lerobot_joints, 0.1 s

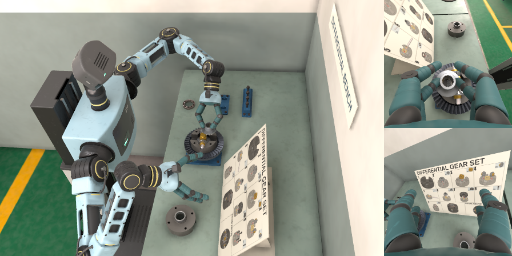R joints 23 63 22 141 -100 83 -44, 434 -247 312, 80 37 -48, 22 -92 -33, 112, tips 19 -66 131, 19 66 131, -19 66 131, -19 -66 131. L joints 94 65 -88 116 -50 59 -142, 417 89 171, -4 -76 -65, -100 6 -1, 21, tips 19 19 131, 19 -19 131, -19 -21 131, -19 21 131. Torso joints 612. Base. Camera 576 -836 1223, -16 64 -75, 99 14 -8
{"right_j1.pos": 22.6, "right_j2.pos": 62.8, "right_j3.pos": 22.1, "right_j4.pos": 140.9, "right_j5.pos": -99.5, "right_j6.pos": 83.4, "right_j7.pos": -44.5, "right_grip.pos": 100, "right_thumb_x.pos": 18.6, "right_thumb_y.pos": -65.8, "right_thumb_z.pos": 131.2, "right_index_x.pos": 18.6, "right_index_y.pos": 65.7, "right_index_z.pos": 131.2, "right_middle_x.pos": -18.6, "right_middle_y.pos": 65.7, "right_middle_z.pos": 131.2, "right_ring_x.pos": -18.6, "right_ring_y.pos": -65.7, "right_ring_z.pos": 131.2, "left_j1.pos": 93.7, "left_j2.pos": 65.4, "left_j3.pos": -88.0, "left_j4.pos": 116.0, "left_j5.pos": -49.7, "left_j6.pos": 58.8, "left_j7.pos": -142.0, "left_grip.pos": 19, "left_thumb_x.pos": 18.6, "left_thumb_y.pos": 18.5, "left_thumb_z.pos": 130.8, "left_index_x.pos": 18.6, "left_index_y.pos": -19.0, "left_index_z.pos": 130.9, "left_middle_x.pos": -18.6, "left_middle_y.pos": -21.1, "left_middle_z.pos": 131.5, "left_ring_x.pos": -18.6, "left_ring_y.pos": 20.8, "left_ring_z.pos": 131.5, "t1.pos": 612.1, "forward.pos": 0.0, "left.pos": 0.0, "turn_left.pos": 0.0}

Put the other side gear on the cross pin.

{"right_j1.pos": 22.4, "right_j2.pos": 62.7, "right_j3.pos": 22.2, "right_j4.pos": 141.0, "right_j5.pos": -99.7, "right_j6.pos": 83.5, "right_j7.pos": -44.5, "right_grip.pos": 100, "right_thumb_x.pos": 18.6, "right_thumb_y.pos": -65.8, "right_thumb_z.pos": 131.2, "right_index_x.pos": 18.6, "right_index_y.pos": 65.7, "right_index_z.pos": 131.2, "right_middle_x.pos": -18.6, "right_middle_y.pos": 65.7, "right_middle_z.pos": 131.2, "right_ring_x.pos": -18.6, "right_ring_y.pos": -65.7, "right_ring_z.pos": 131.2, "left_j1.pos": 92.3, "left_j2.pos": 65.9, "left_j3.pos": -87.7, "left_j4.pos": 117.8, "left_j5.pos": -47.2, "left_j6.pos": 60.8, "left_j7.pos": -146.6, "left_grip.pos": 19, "left_thumb_x.pos": 18.6, "left_thumb_y.pos": 18.5, "left_thumb_z.pos": 130.1, "left_index_x.pos": 18.6, "left_index_y.pos": -18.3, "left_index_z.pos": 131.0, "left_middle_x.pos": -18.6, "left_middle_y.pos": -3.5, "left_middle_z.pos": 125.9, "left_ring_x.pos": -18.6, "left_ring_y.pos": 4.5, "left_ring_z.pos": 125.6, "t1.pos": 612.7, "forward.pos": 0.0, "left.pos": -0.1, "turn_left.pos": 0.0}
